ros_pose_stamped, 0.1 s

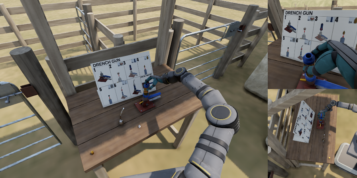R 601 -19 170, -20 69 -69, 96 27 0, 24, tips 13 20 104, 18 56 105, 4 57 105. Base. Camera 22 146 710, 72 -11 -68, -15 -99 0
pose: {position: {x: 0.6014, y: -0.0185, z: 0.1702}, orientation: {x: -0.556, y: -0.733, z: -0.234, w: 0.313}}
gripper: {position: 0.0241}
thumb: {thumb_x: 0.0129, thumb_y: 0.0201, thumb_z: 0.1043}
index: {index_x: 0.0176, index_y: 0.0563, index_z: 0.1052}
middle: {middle_x: 0.0035, middle_y: 0.0574, middle_z: 0.1053}
base: {forward: 0.0000, left: 0.0000, turn_left: 0.000}

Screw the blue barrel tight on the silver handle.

pose: {position: {x: 0.6005, y: -0.0185, z: 0.1708}, orientation: {x: -0.636, y: -0.666, z: -0.268, w: 0.284}}
gripper: {position: 0.0070}
thumb: {thumb_x: 0.0149, thumb_y: 0.0431, thumb_z: 0.0973}
index: {index_x: 0.0166, index_y: 0.0403, index_z: 0.1002}
middle: {middle_x: 0.0035, middle_y: 0.0504, middle_z: 0.1023}
base: {forward: -0.0001, left: 0.0001, turn_left: 0.000}
